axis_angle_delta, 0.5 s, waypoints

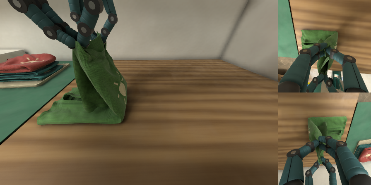R 367 116 192, 17 9 -98, -6 100 8, 0, tips 0 -23 143, 12 -8 143, -12 -9 142. L 473 108 184, 3 6 -100, 6 -100 -6, 0, tips 0 11 145, 12 -2 147, -12 -2 146. Base. Head 0 36. Camera 193 0 206, 81 0 -58, 0 -100 0

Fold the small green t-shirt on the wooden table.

right position: -0.1 5.7 -2.7; rotation: 0.88 -0.46 0.12 0.2; thumb: 0.0 0.2 -0.1; index: 0.0 -0.1 -0.1; middle: 0.0 0.0 0.0
left position: -0.2 5.4 -2.3; rotation: 0.61 0.77 -0.20 0.1; thumb: 0.0 -2.6 -1.5; index: 0.0 2.3 -1.3; middle: 0.0 1.9 -1.1
base: 0.0 0.0 0.0
head: 0.1 -0.1
